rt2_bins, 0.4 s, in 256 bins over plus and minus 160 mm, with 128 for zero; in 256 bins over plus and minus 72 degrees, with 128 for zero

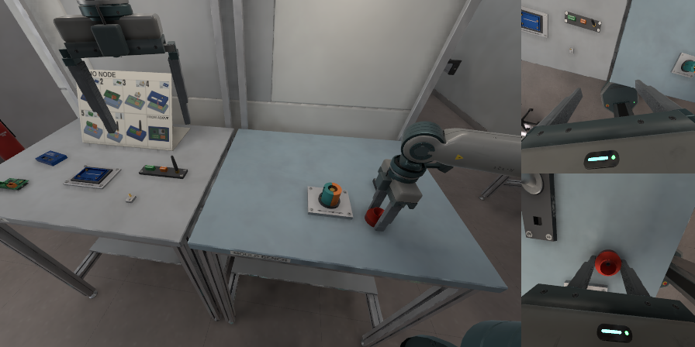R 413 -443 14, -1 0 -100, -92 38 1, 58. L 554 96 322, 0 0 -100, 0 -100 0, 128. Camera 136 -23 519, 72 -18 -67, -25 -97 0

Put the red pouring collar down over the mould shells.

0 146 148 169 128 128 128 165 128 128 128 128 128 128 0
